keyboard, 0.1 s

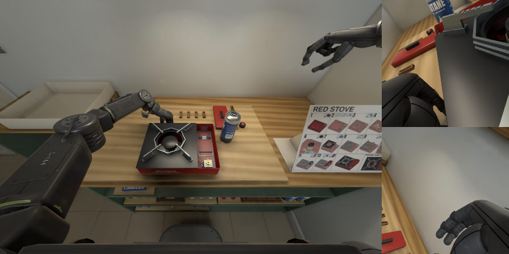R 358 158 390, -16 95 26, -51 -30 81, 20, tips 13 23 104, 20 56 106, 5 56 105, -8 34 56, -18 33 50. L -124 525 471, 4 98 -20, -98 0 -22, 4, tips 13 -27 104, 14 -50 105, 6 -37 54, -8 -34 49, -18 -33 45. Base. Head 0 48. Camera 565, 0 74 67, 100 0 0

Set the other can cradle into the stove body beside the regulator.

R> x1 L> a2 r13 w2 q1 l1 x4 middle 0 -1 -1 little 0 -1 -1
